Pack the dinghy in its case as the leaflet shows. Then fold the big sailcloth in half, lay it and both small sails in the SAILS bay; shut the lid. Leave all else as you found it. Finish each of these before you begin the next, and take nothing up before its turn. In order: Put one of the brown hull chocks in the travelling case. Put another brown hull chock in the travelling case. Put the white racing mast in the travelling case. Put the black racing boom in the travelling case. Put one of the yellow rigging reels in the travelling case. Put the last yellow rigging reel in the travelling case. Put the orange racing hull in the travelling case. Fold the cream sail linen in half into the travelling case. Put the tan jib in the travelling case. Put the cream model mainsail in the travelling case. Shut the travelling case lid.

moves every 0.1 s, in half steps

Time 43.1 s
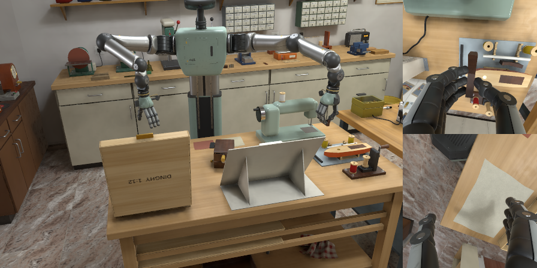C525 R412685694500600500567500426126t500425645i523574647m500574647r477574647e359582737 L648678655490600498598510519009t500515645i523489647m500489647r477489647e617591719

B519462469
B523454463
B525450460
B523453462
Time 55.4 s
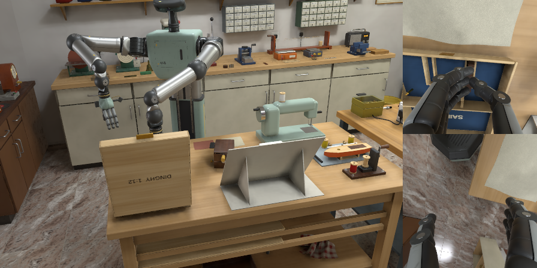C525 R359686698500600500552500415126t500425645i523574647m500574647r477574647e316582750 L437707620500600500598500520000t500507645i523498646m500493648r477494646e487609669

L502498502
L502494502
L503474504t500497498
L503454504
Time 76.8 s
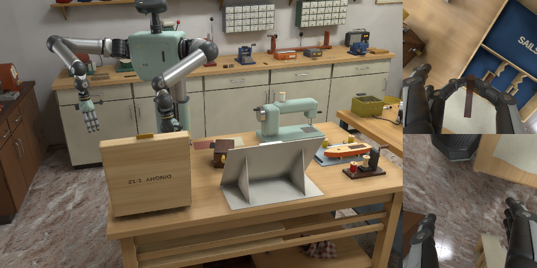C525 R334686691500600500553500415126t500425645i523574647m500574647r477574647e291582743 L456689615515598489420505440008t500515644i523423645m500489646r477422645e499586660

L401506475498532498500
L401512477498530498500
L401518477496528499500
L403522477495530497500
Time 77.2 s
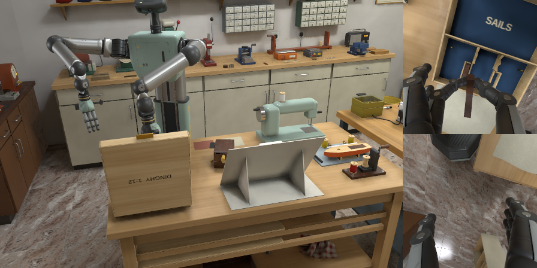C525 R334686691500600500553500415126t500425645i523574647m500574647r477574647e291582743 L433692609513598484408506460008t500515644i523423645m500489646r477422645e478589659

L406528479495530497500
L419542482496526499500
L440554486498520498500
L465564491
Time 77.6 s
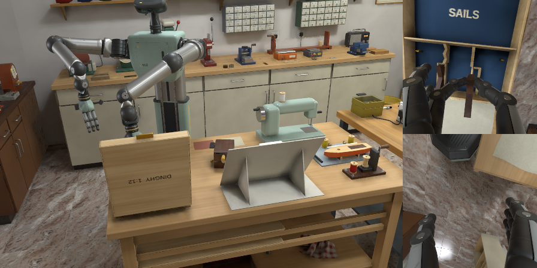C525 R334686691500600500553500415126t500425645i523574647m500574647r477574647e291582743 L415701604512597480403508479008t500515644i523423645m500489646r477422645e456599663

L489562496498504500500
L500538502
hold
L505498503
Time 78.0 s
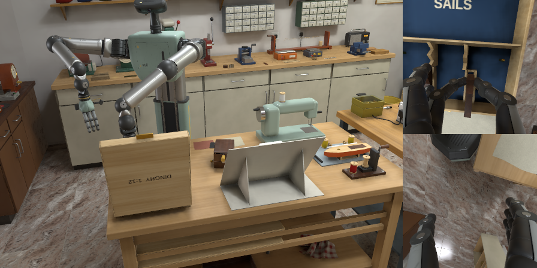C525 R334686691500600500553500415126t500425645i523574647m500574647r477574647e291582743 L413710603512597480402508481008t500515644i523423645m500489646r477422645e452606666

hold
hold
hold
L505498503
L507498503
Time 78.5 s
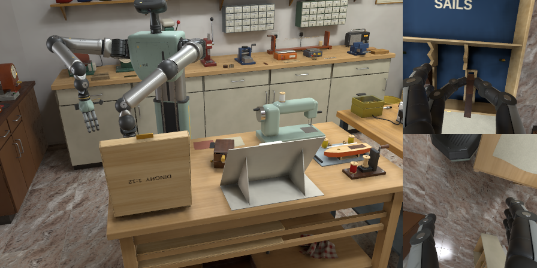C525 R334686691500600500553500415126t500425645i523574647m500574647r477574647e291582743 L413710603512597479402508481008t500515644i523423645m500489646r477422645e452606665

hold
hold
hold
L504512501504498497500
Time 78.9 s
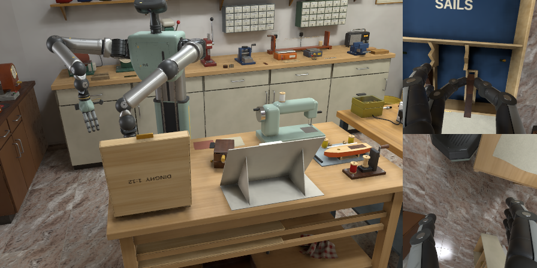C525 R334686691500600500553500415126t500425645i523574647m500574647r477574647e291582743 L413710603512597480402508481008t500515644i523423645m500489646r477422645e452606665

L502520502505498495500
L500512502
L502500502e482522512
L505506505e488524511
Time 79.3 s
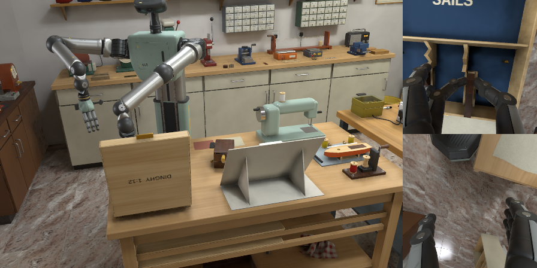C525 R334686691500600500553500415126t500425645i523574647m500574647r477574647e291582743 L413713603514597482403510480008t500515644i523423645m500489646r477422645e446612669

L507516505e482528512
L505520505e478530515
L503516504e479528517
L505512503e484520511
